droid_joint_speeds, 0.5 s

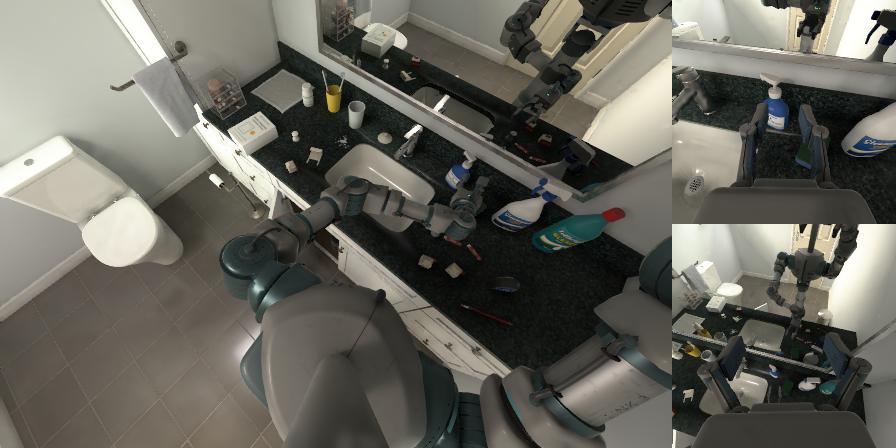R joints 134 6 -70 33 70 -78 16, 646 -110 1705, 90 11 -41, 15 -99 8, 96. L joints 67 0 -86 76 -9 -80 -91, 658 -82 1099, 96 8 -26, 8 -100 0, 40. Torso joints 484. Base. Head 35 66. Camera 38 32 1764, 32 23 -92, 58 -82 0

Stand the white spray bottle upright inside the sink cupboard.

[-0.02, 0.11, 0.01, 0.10, 0.01, -0.01, 0.00, 0.00, 0.00, -0.08, -0.01, -0.09, 0.00, 0.00, -0.01, 0.58, 0.000, -0.004, -0.145, -0.121, 0.00, 0.00]
